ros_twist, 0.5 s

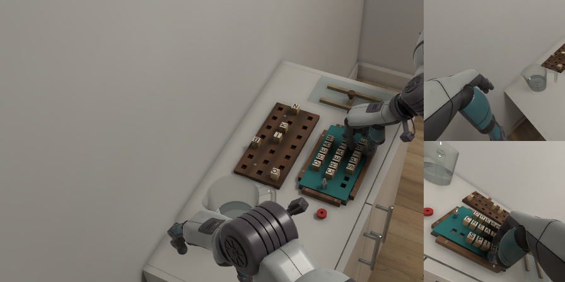R 571 -8 46, 4 0 -100, 99 16 4, 4, tips 21 40 153, 24 74 155, 9 55 79. L 537 570 308, 0 1 -100, -100 0 0, 119, tips 22 14 152, 30 -130 154, 6 -130 154. Camera 138 923 1242, 48 -45 -75, -76 -64 -9

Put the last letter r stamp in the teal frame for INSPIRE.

right_twist: {linear: {x: 0.000, y: 0.000, z: 0.000}, angular: {x: 0.00, y: 0.00, z: 0.00}}
right_gripper: {position: 0.009}
right_thumb: {thumb_x: -0.002, thumb_y: -0.014, thumb_z: 0.002}
right_index: {index_x: -0.002, index_y: 0.013, index_z: 0.002}
right_middle: {middle_x: 0.000, middle_y: 0.000, middle_z: 0.000}
left_twist: {linear: {x: 0.000, y: 0.000, z: 0.000}, angular: {x: 0.00, y: 0.00, z: 0.00}}
left_gripper: {position: 0.119}
left_thumb: {thumb_x: 0.000, thumb_y: 0.000, thumb_z: 0.000}
left_index: {index_x: 0.000, index_y: 0.000, index_z: 0.000}
left_middle: {middle_x: 0.000, middle_y: 0.000, middle_z: 0.000}
